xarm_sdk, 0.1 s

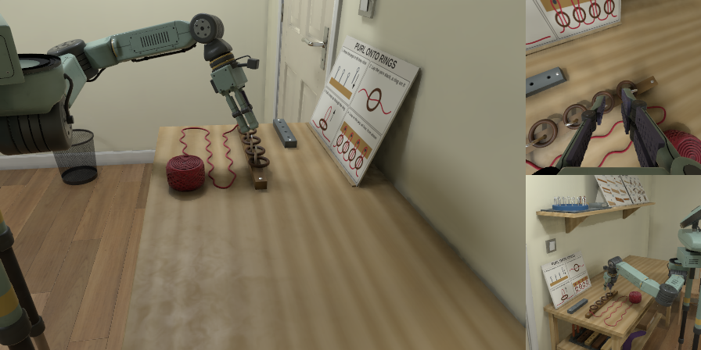R 695 7 112, 23 -45 -86, -79 -61 10, 26. Base. Camera 194 -746 462, 51 71 -49, 82 -57 4
arm.set_servo_cartesian([694.6, 7.1, 112.5, 173.1, -29.5, -49.0])
arm.set_gripper_position(187)
base.move(0.0, 0.0, 0.0)

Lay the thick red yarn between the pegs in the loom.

arm.set_servo_cartesian([699.6, 55.8, 108.2, 175.0, -20.4, -46.8])
base.move(0.0, 0.1, 0.0)
